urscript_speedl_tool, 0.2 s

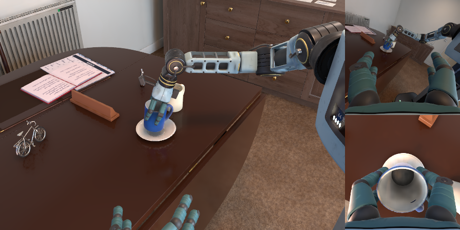R -67 674 922, -35 94 1, 7 1 100, 54, tips 19 -35 130, 19 35 131, -19 42 131, -19 -42 131. L -30 468 339, 15 7 99, 92 -38 -12, 112, tips 19 66 131, 19 -66 131, -19 -66 131, -19 66 131. Camera 764, 0 60 80, 100 0 0

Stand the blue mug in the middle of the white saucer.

speedl(in_tool([0.003, 0.002, 0.012, 0.02, -0.27, 0.01]), a=5) # right
rq_move(166) # right
set_thumb([0.000, 0.000, 0.000]) # right
set_index([0.000, 0.000, 0.000]) # right
set_middle([0.000, 0.000, 0.000]) # right
set_ring([0.000, 0.000, 0.000]) # right
speedl(in_tool([0.000, -0.002, 0.001, 0.00, 0.00, 0.00]), a=5) # left
rq_move(0) # left
set_thumb([0.000, 0.000, 0.000]) # left
set_index([0.000, 0.000, 0.000]) # left
set_middle([0.000, 0.000, 0.000]) # left
set_ring([0.000, 0.000, 0.000]) # left
